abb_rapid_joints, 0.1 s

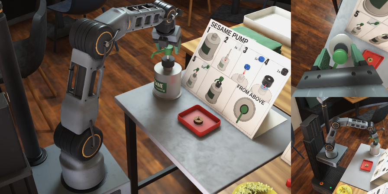R joints -21 12 91 7 54 161, 529 202 212, 32 23 -92, 60 -80 1, 60. Torso joints 343. Base. Camera -174 -798 885, 41 69 -60, 86 -52 -1
MoveAbsJ [-21.2,12.2,90.9,7.1,54.2,161.3], vmax, fine, tool0;
g_MoveTo 60.3;
Set_torso [342.9];
Set_base [0.0,0.0,0.0];

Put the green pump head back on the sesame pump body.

MoveAbsJ [-21.2,12.1,90.1,7.0,55.1,161.4], vmax, fine, tool0;
